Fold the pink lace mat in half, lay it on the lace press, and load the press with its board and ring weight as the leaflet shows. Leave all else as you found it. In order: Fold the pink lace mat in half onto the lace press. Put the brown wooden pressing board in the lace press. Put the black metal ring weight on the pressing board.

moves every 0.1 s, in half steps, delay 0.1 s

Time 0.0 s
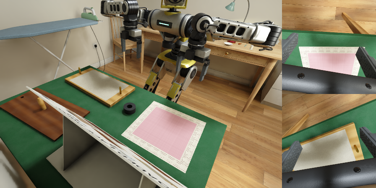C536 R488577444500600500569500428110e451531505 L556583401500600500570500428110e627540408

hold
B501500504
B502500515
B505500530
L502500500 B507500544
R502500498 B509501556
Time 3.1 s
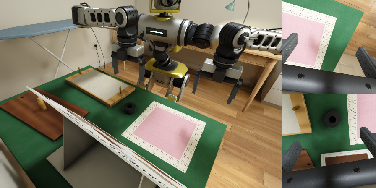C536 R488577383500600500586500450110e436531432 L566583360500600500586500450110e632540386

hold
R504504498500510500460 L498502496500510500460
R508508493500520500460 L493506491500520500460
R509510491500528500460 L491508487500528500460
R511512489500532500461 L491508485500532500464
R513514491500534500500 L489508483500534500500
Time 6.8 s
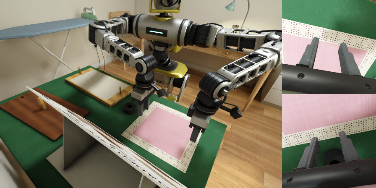C536 R505612369500600500446500416038e455546419 L552612338500600500446500416038e613538370

R500532500 L500532500e498518496
R500520500498502500500 L500520500e500516498
R500512500498502500492 L500512500500500500492e502510500
R498504502500500500500
R496504502500500502491 L498506500500500500491
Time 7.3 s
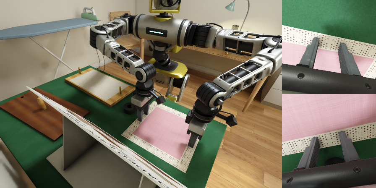C536 R505619369500600499445499416031e455550419 L552619338500600500445500417030e612541369

R494504502 L496506502
R494504500500500500492 L496506502500500500493
R492504503 L496506502
R494504502500500500494 L496506502500500500494
R494504502 L494506504
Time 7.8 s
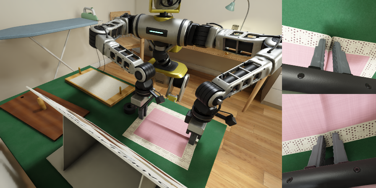C536 R504619369500600499445500416015e454549420 L551619338500600500445500417015e612541369

R494504502502500502495 L496506504500500500495
R492504503 L496506504
R494504502 L496506504
R494504502
hold
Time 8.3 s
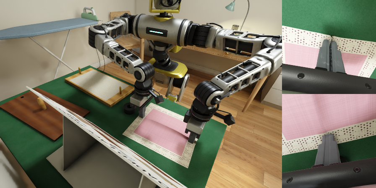C536 R504619370500600500445500416000e454549420 L550619339500600499445499417002e612541369

hold
R496490500
R496478500500500500540
R500482500500500500540
R500492500500500500531
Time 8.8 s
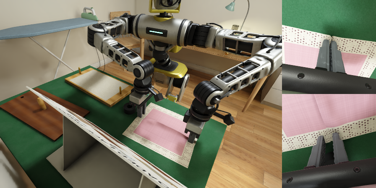C536 R503617370500600500445500416031e453548420 L550619339500600499445499417002e612541369

hold
R500502500
R500510500
R500518500
R500520498
